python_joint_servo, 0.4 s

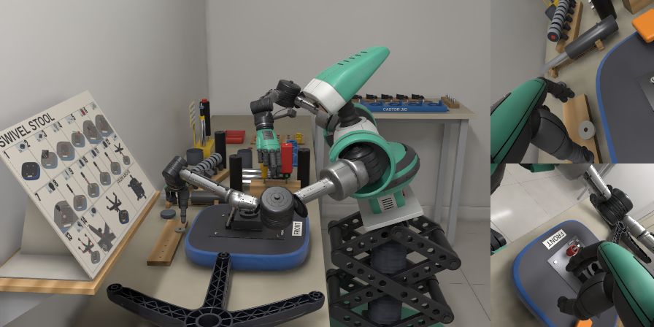R joints 133 36 -92 117 128 -59 -28, 376 45 196, -1 -2 -100, -26 97 -2, 41, tips 15 19 125, 24 74 125, 6 75 126, -10 40 66, -22 39 60. L joints 89 35 -53 68 96 -80 -53, 665 151 85, 2 -5 -100, -21 98 -6, 89, tips 15 6 124, 23 -98 127, 6 -98 126, -9 -40 66, -21 -39 59. Torso joints 93. Base. Camera 292 1680 777, 10 -94 -32, -99 -10 -2
right.servo_j([2.314, 0.625, -1.603, 2.048, 2.228, -1.035, -0.480])
right.gripper.move(0.041)
right.move_thumb(0.015, 0.019, 0.125)
right.move_index(0.024, 0.074, 0.125)
right.move_middle(0.006, 0.075, 0.126)
right.move_ring(-0.010, 0.040, 0.066)
right.move_little(-0.022, 0.039, 0.060)
left.servo_j([1.554, 0.618, -0.927, 1.189, 1.678, -1.393, -0.926])
left.gripper.move(0.089)
left.move_thumb(0.015, 0.006, 0.124)
left.move_index(0.023, -0.098, 0.127)
left.move_middle(0.006, -0.098, 0.126)
left.move_ring(-0.009, -0.040, 0.066)
left.move_little(-0.021, -0.039, 0.059)
torso.move(0.093)
base.move(0.000, 0.000, 0.000)

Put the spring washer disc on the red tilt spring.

right.gripper.move(0.040)
right.move_little(-0.021, 0.039, 0.060)
left.servo_j([1.560, 0.567, -0.962, 1.114, 1.616, -1.364, -0.901])
left.gripper.move(0.055)
left.move_thumb(0.015, -0.015, 0.125)
left.move_index(0.023, -0.082, 0.126)
left.move_middle(0.006, -0.081, 0.126)
left.move_ring(-0.009, -0.040, 0.065)
